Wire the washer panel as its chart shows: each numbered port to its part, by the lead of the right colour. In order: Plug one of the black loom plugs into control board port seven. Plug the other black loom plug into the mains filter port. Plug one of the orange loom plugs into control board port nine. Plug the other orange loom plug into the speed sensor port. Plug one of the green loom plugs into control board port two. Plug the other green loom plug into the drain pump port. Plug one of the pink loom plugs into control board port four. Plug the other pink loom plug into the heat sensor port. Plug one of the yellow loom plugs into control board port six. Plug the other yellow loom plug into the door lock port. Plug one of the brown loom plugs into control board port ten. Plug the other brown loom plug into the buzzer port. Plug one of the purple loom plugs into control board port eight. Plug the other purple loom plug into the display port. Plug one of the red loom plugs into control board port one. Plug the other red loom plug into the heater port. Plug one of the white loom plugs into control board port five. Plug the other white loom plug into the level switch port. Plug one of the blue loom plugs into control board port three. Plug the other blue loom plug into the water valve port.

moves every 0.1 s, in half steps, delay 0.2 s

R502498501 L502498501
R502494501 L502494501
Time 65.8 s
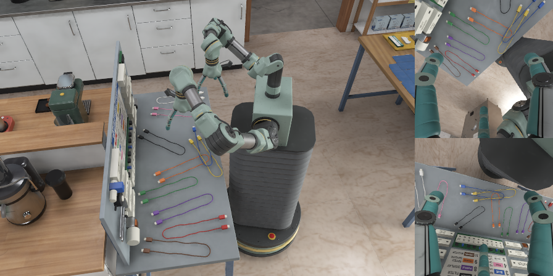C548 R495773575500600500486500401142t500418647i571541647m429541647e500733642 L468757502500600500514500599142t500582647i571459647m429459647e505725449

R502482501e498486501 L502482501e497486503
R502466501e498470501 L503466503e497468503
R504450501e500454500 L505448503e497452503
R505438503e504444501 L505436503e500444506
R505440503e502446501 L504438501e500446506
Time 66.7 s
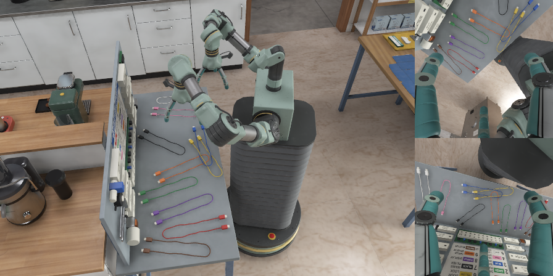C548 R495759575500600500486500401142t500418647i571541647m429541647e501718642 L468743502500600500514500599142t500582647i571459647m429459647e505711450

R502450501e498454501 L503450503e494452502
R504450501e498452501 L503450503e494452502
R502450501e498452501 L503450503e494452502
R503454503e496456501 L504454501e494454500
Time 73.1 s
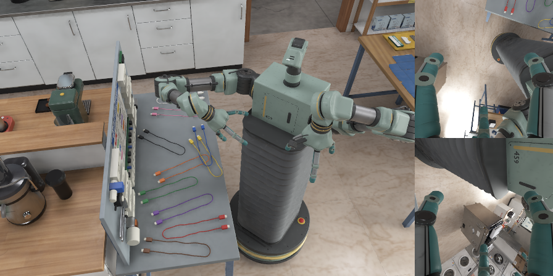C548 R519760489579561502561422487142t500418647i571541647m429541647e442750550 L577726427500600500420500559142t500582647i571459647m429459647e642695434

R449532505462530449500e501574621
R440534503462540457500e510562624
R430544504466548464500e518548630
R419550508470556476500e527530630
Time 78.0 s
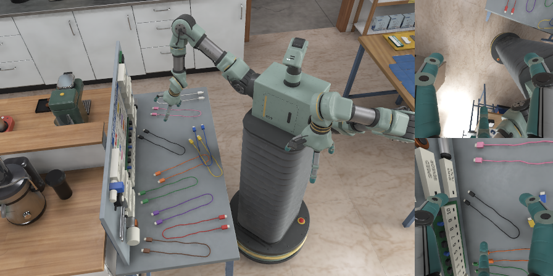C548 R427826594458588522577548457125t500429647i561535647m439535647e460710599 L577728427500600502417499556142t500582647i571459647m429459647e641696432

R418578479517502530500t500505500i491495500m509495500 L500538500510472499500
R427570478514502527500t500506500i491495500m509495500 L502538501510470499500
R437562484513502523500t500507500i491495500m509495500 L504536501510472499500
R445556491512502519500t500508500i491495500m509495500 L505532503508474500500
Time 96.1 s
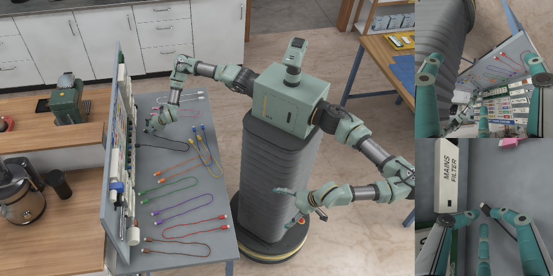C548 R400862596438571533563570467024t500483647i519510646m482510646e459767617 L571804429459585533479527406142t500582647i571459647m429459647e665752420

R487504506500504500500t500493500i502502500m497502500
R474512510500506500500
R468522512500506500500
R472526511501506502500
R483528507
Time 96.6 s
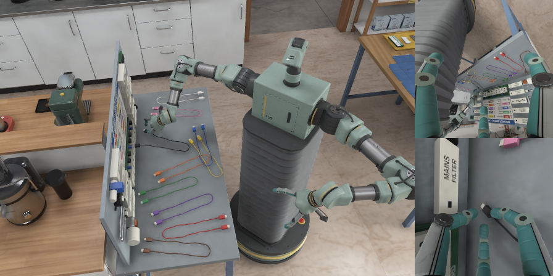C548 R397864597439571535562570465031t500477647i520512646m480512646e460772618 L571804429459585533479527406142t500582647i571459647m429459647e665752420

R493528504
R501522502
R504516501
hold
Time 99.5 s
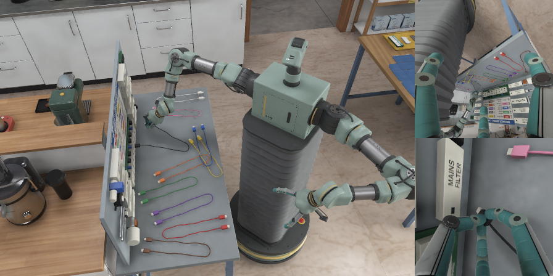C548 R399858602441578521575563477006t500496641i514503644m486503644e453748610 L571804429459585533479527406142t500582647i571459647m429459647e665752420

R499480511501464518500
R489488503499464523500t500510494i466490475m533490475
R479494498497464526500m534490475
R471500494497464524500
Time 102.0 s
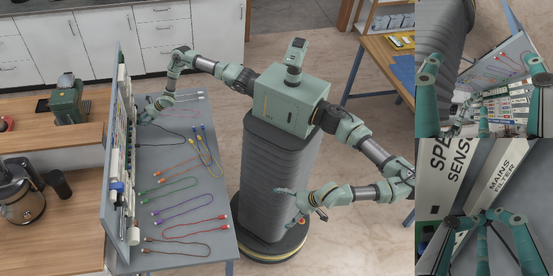C548 R386855601423562487561578508005t500496641i513504644m486504644e456753615 L571804429459585533479527406142t500582647i571459647m429459647e665752420

R489496499t500505498
R483496499
R479496498t500504498m535491473
R477496499
hold
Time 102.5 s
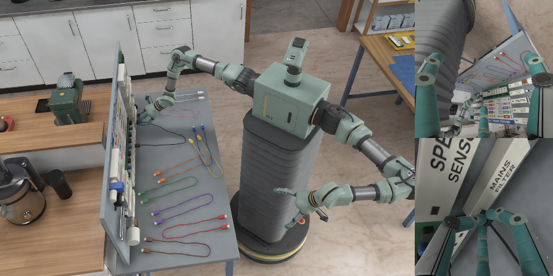C548 R385855601423562487562578508005t500497641i513504644m486505644e456754615 L571804429459585533479527406142t500582647i571459647m429459647e665752420

Ri465491473
R496496501t500512491i470485477m531486477
R505496503
R507496502
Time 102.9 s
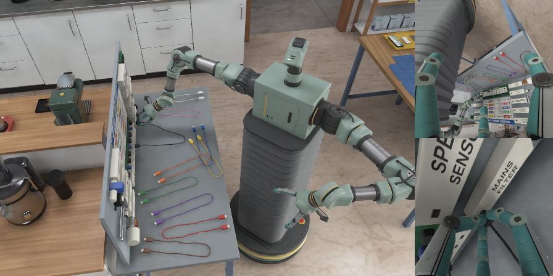C548 R384855601423562487562578508005t500497640i513505644m486505644e457754615 L571804429459585533479527406142t500582647i571459647m429459647e665752420

Ri469487477
hold
hold
hold
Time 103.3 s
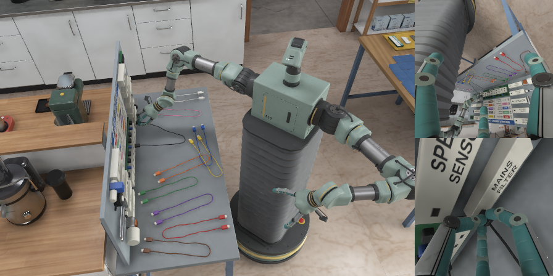C548 R385855601422562487561579508005t500497640i514504644m486504644e456754615 L571804429459585533479527406142t500582647i571459647m429459647e665752420

hold
Rt500491500i502502497m497503498
Rt500489499i507504499m493504499
Rt500490498m493505499
Rt500495500i507505498m493505498
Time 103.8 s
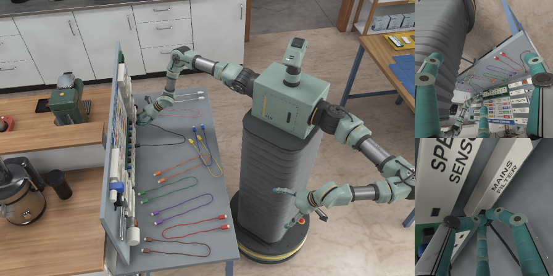C548 R385855601422562487561579508008t500495639i515504644m485504644e456754615 L571804429459585533479527406142t500582647i571459647m429459647e665752420

Rt500499504i505504502m497504502
Rt500498507i500503503m501502503
Rt500498506i497501503m504501503
Rt500497504i496500502m504500502
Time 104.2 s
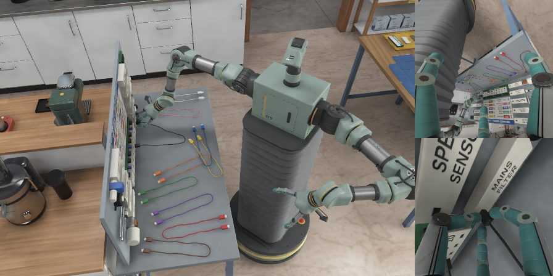C548 R385855601422562487561579508025t500487641i522509643m478510643e456753615 L571804429459585533479527406142t500582647i571459647m429459647e665752420

Ri497500501
hold
Rt500498501
Rt500497502
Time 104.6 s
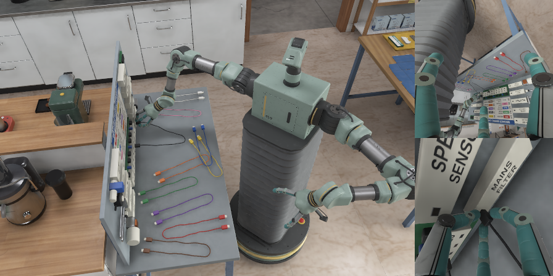C548 R385855601422562487561579508023t500484646i518510646m482510646e456754615 L571804429459585533479527406142t500582647i571459647m429459647e665752420

Rt500496502
Rt500496502
Rt500495502
R507496502
R518496503
R537488504
R559476501t500500499
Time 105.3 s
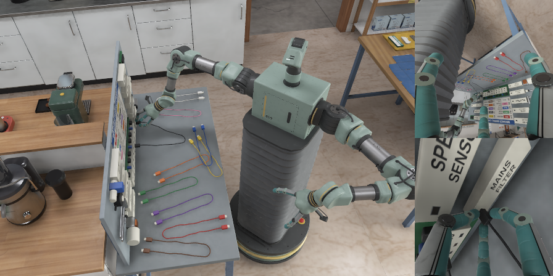C548 R386855601422561487561579508025t500480648i518510646m482510646e456753615 L571804429459585533479527406142t500582647i571459647m429459647e665752420

R578462483499498498500t500503498
R589456456501494498500
R589458427501488496500
R580466407501486496500t500501500
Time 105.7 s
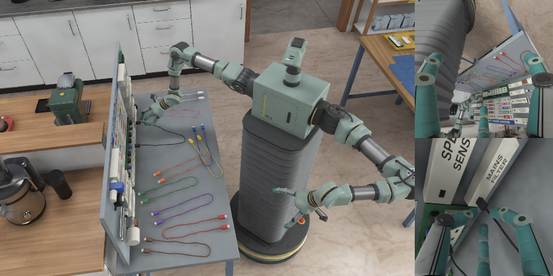C548 R398850599423562486562578509024t500481647i518510646m482510646e455744613 L571804429459585533479527406142t500582647i571459647m429459647e665752420

R568476394501484496500t500501500
R560486386501484496500e492498488
R552494382501484496500e491518492
R550500381501484496500e494534500
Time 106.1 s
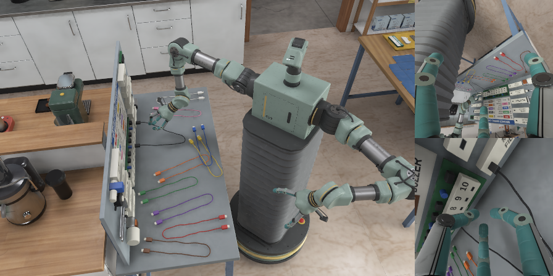C548 R411846580426564480562577516024t500483646i518510646m482510646e455740611 L571804429459585533479527406142t500582647i571459647m429459647e665752420

R545504378503484495500e503560516
R540510377503484495500
R536514376501484496500
R533522379501484496500
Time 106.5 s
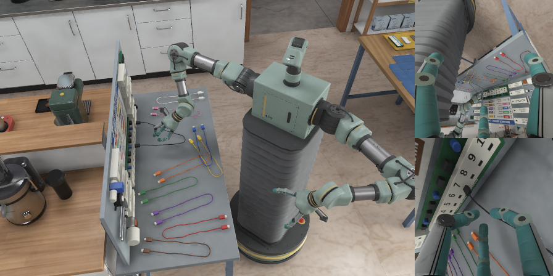C548 R419847558430567474563574523024t500483646i518510646m482510646e455749612 L571805429459585533479527406142t500582647i571459647m429459647e665752420

R527532381501482496500
R522544385503480495500
R516552399503482495500
R508558422501486498500
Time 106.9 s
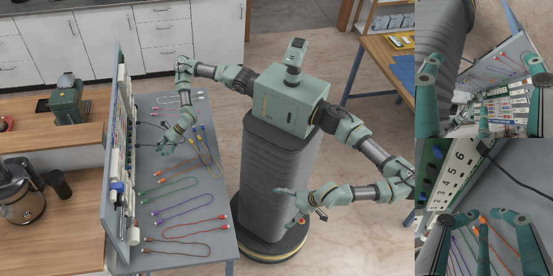C548 R424853536435569468563572530024t500483646i518510646m482510646e460777616 L571804429459585533479527406142t500582647i571459647m429459647e665752420

R503550453
R501530481500496500500
hold
hold
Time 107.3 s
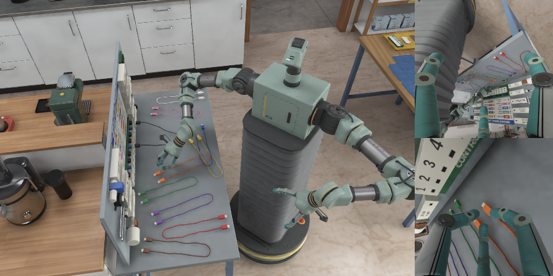C548 R425862525438571465562571534023t500483646i518510646m482510646e464793611 L571804429459585534479527406142t500582647i571459647m429459647e665752420

hold
hold
R489504493500502500500t500493500i503502500m497502500
R477512486
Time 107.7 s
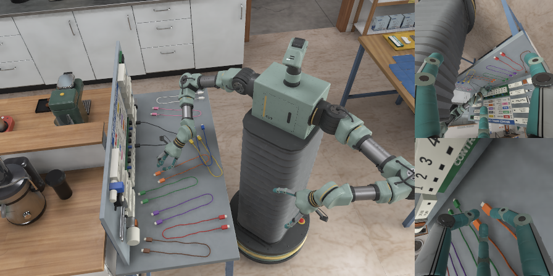C548 R425862525439571465562571534023t500483646i518510646m482510646e464793611 L571804429459585533479527406142t500582647i571459647m429459647e665752420

R471522481
R474528485500502500500
R487530491
R495528497
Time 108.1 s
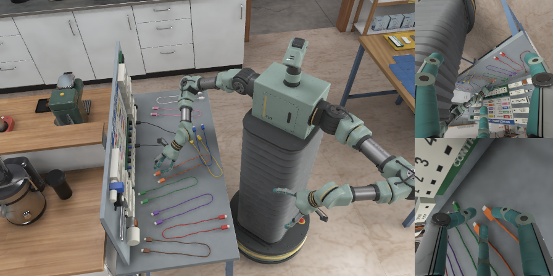C548 R420866523438571466562571534032t500476646i521512646m479512646e464797608 L571804429459585533479527406142t500582647i571459647m429459647e665752420

R502522501
R502516501
R502510501
hold
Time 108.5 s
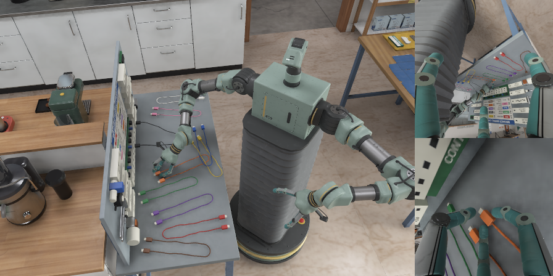C548 R420871522438571466562571534032t500476646i521512646m479512646e465800606 L571804429459585533479527406142t500582647i571459647m429459647e665752420

hold
Ri500502501m500502501
Ri500503501m500503501
Rt500504500i497501501m503501501
Rt500512500i490496501m510496501
R498502501
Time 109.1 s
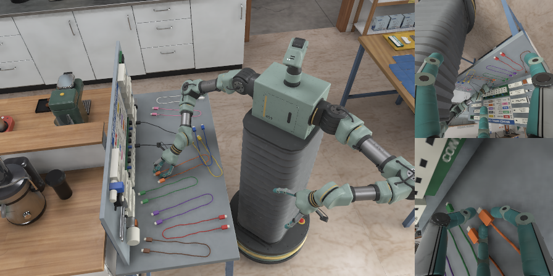C548 R420871522438571466562571534031t500476646i521510646m480510646e465801606 L571804429459585533479527406142t500582647i571459647m429459647e665752420

R498504501t500506500i495499500m505498500
R498504501t500504497i491497495m509497495
R501504502t500511492i481492487m519492487
Rt500518488i473488480m527487480
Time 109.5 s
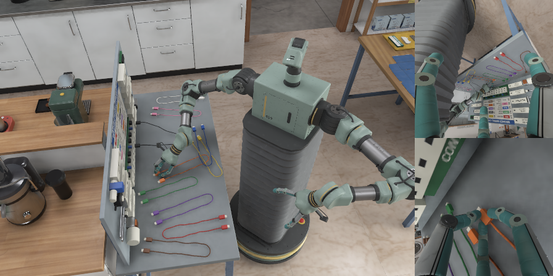C548 R420871522438571466562571534015t500487646i515506647m485506647e465801606 L571804429459585533479527406142t500582647i571459647m429459647e665752420

Rt500518488i470487477m530487477
Rt500514491i469487476m532487476
Rt500512492m532488476
hold
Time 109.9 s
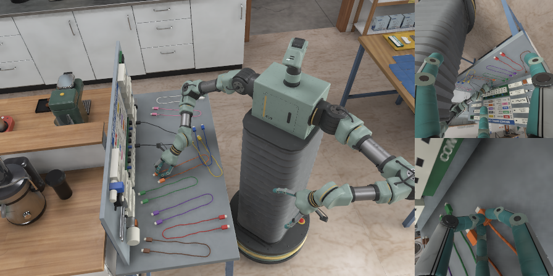C548 R419872522438571466562571534006t500495640i514503644m486503645e466801606 L571804429459585533479527406142t500582647i571459647m429459647e665752420

Ri469489477
R503494503t500511493
R506472507
R512446513
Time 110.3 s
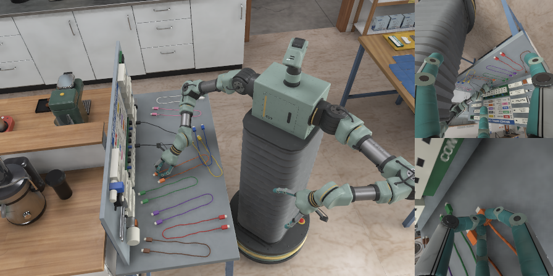C548 R420872522438571466562571534006t500495640i514502644m486502644e466801606 L571804429459585533479527406142t500582647i571459647m429459647e665752420

R527424534i468489476m532489475
R545422558498500501500
R552432582498504501500t500510494
R548442596496508501500m533490475
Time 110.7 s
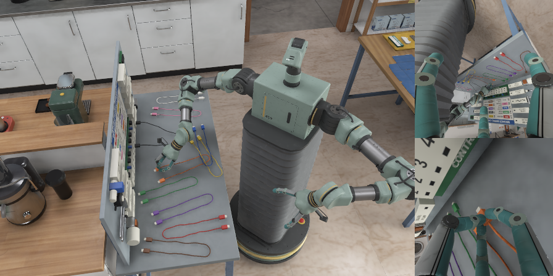C548 R424861527438571466562571533006t500495640i514502644m486502644e463791612 L571804429459585534479527406142t500582647i571459647m429459647e665752420

R529452604494514502500
R505458607495518504500i467490476
R474464602495518506500
R447470595497518505500
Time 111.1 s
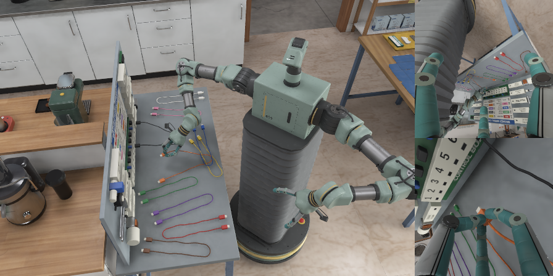C548 R429852545435569468564572527006t500496640i514503644m487503644e459767617 L571804429459585533479527406142t500582647i571459647m429459647e665752420

R426474587497518505500
R413478578499518504500i467490475
R404482571500518506500m534490474
R398488564500516506500
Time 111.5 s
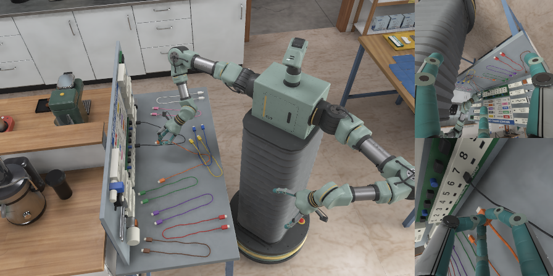C548 R418848561430566474564575519006t500496640i514503644m486503644e453747610 L571804429459585534479527406142t500582647i571459647m429459647e665752420

R396498558500518506500t500509495
R400506551502520506500
R438524536502518506500t500508495i466490475
R477536521502514506500i466490474
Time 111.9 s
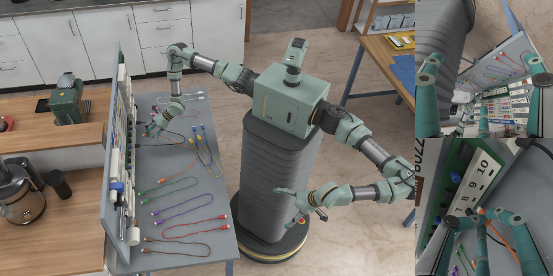C548 R399847572425564482563577512005t500496640i514503644m487503644e453745609 L571804429459585533479527406142t500582647i571459647m429459647e665752420

R503530510
Rm535490473
hold
R504498501t500507496
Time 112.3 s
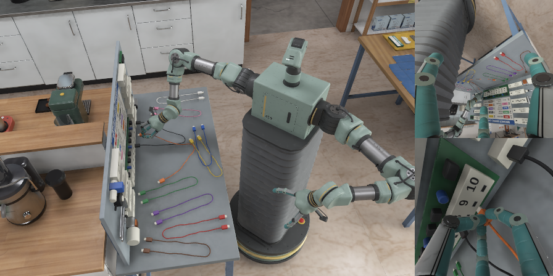C548 R395852574423562487561578509005t500496640i514503644m487503644e455754613 L571804429459585533479527406142t500582647i571459647m429459647e665752420

R504498501
hold
Ri465490473
R498496501m535491472
R491494498502500499500t500506496
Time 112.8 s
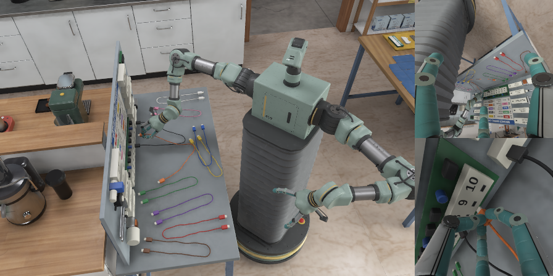C548 R395852574423562487561578509005t500496640i514503644m487503644e455754613 L571804429459585533479527406142t500582647i571459647m429459647e665752420

R485492498
R482492497t500506497
R483496499
R485498500
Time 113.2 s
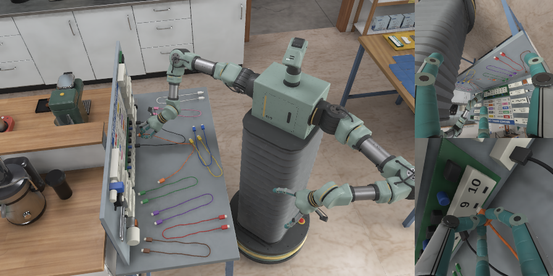C548 R393852574423562488562578510005t500496640i514503644m487503644e455755613 L571804429459585533479527406142t500582647i571459647m429459647e665752420

R487498500m536491472
R487496500t500505497i465490472
R489496499i465490473m535491473
R490496501500500500500i466491474
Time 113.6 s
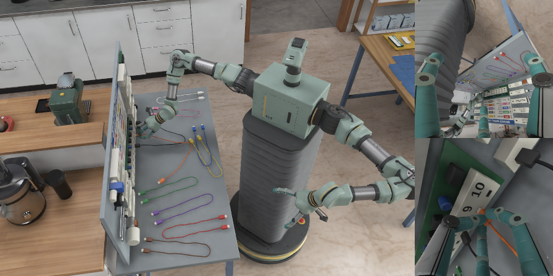C548 R391852574423563488562578509005t500496640i514503644m487503644e456756614 L571804429459585533479527406142t500582647i571459647m429459647e665752420

Rt500504498m535491473
hold
hold
R490496501i465491474
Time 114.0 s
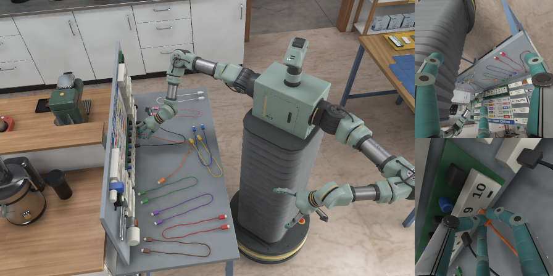C548 R390852573423563488562578509005t500496640i514504644m487503644e456757614 L571804429459585533479527406142t500582647i571459647m429459647e665752420

R483496499t500503499
R479496498
R477496499m535491473
hold
hold
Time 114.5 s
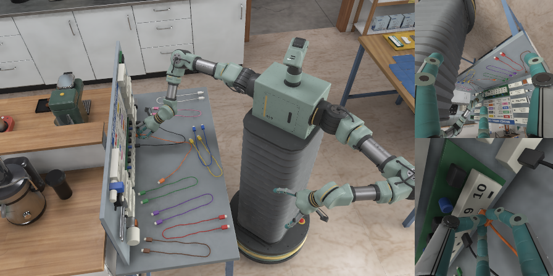C548 R389852573423563488562578509005t500496640i514504644m487504645e456758615 L572804429459585533479527406142t500582647i571459647m429459647e665752420

R497498503t500511492i470486477m530486477
R505498503
R507498504
hold
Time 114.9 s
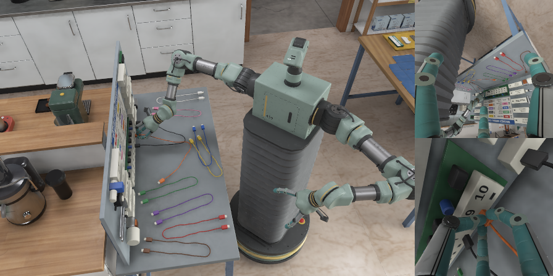C548 R389852573423563488562578509005t500497640i514504644m486503644e456758614 L571804429459585533479527406142t500582647i571459647m429459647e665752420

Rm531488477
hold
hold
Rt500496500i486495491m514495491
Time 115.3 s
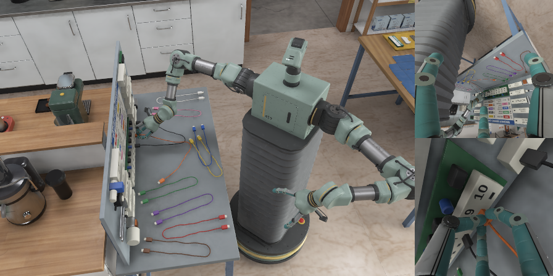C548 R389852573423563488562578509005t500496640i514503644m486503644e456757614 L571804429459585533479527406142t500582647i571459647m429459647e665752420

Rt500488500i507504499m493504499
Rt500490498
Rt500490499i506506499m494506499
Rt500500501i508506500m492507500
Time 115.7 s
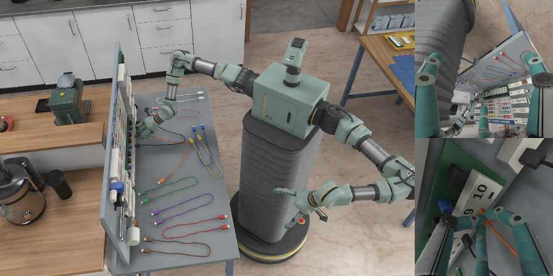C548 R389852573423563488562578509013t500489640i516503643m484503644e456757614 L571804429459585533479527406142t500582647i571459647m429459647e665752420

Rt500500505i502504502m498504502
Rt500500506i499502503m501503503
Rt500498505i496501503m504501503
hold
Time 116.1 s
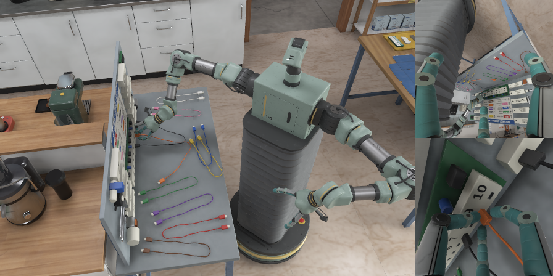C548 R389852573423563488562578509027t500486642i523510644m477510644e456757614 L571804429459585533479527406142t500582647i571459647m429459647e665752420

Rt500499502m503500501
hold
hold
hold
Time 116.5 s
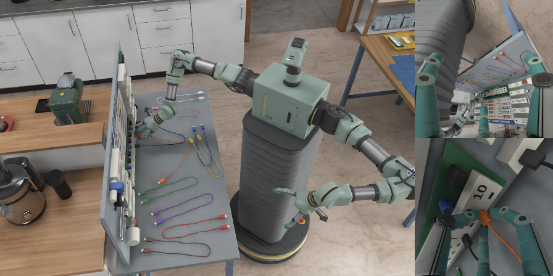C548 R389852573423563488562578509024t500483647i519510646m482511647e456757614 L571804429459585533479527406142t500582647i571459647m429459647e665752420

R513494502
R526490505
R537472504
R543452497499498502500e480428462
R555442473497490503500e482424462
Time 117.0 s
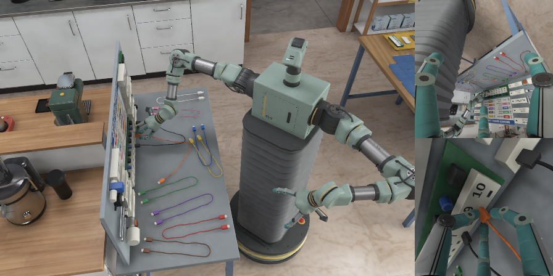C548 R392851574423563488562578509024t500483647i519510646m482511647e455753613 L571804429459585533479527406142t500582647i571459647m429459647e665752420

R571450445497480503500e489448472
R580470419496474501500
R583490408498474501500
R578504399499476498500
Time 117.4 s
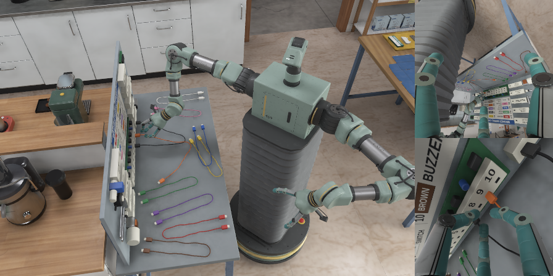C548 R404842565424561480560579514023t500483647i519510646m482511647e452743608 L571804429459585533479527406142t500582647i571459647m429459647e665752420

R576514398501476498500
R569520398501476496500
R565524397503476495500
R558526395504474493500
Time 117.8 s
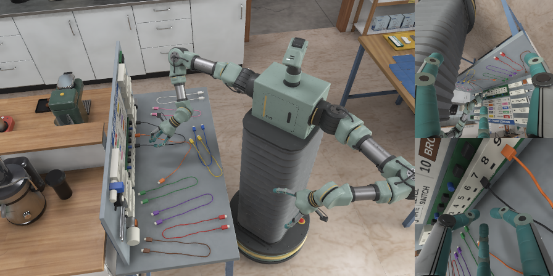C548 R417845547428562469558578523023t500483647i519510646m482511647e456758614 L571804429459585533479527406142t500582647i571459647m429459647e665752420

R554532390506472492500
R548542389507466489500
R539554394508466491500
R523560418507472494500
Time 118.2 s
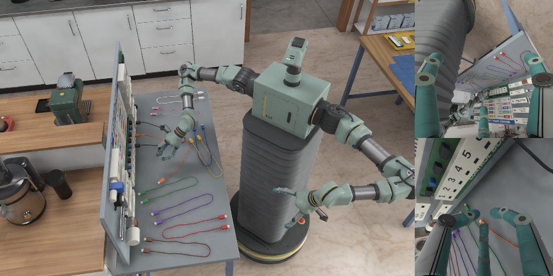C548 R427851527437567460557574535023t500483647i519510646m482511647e464786616 L571804429459585533479527406142t500582647i571459647m429459647e665752420

R513562446505482494500
R505542475
hold
hold
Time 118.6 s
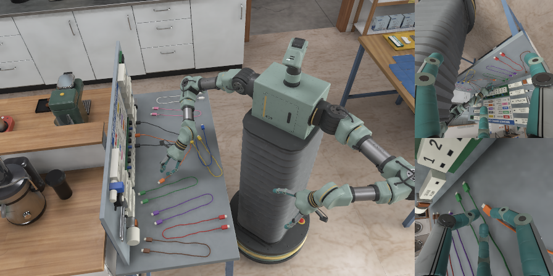C548 R430862515446571455555570545023t500483647i519510646m482511647e465798608 L571804429459585534479527406142t500582647i571459647m429459647e665752420

hold
hold
R491504492t500494500i501501501m498501500
R480512483t500492500i502502501m497502500
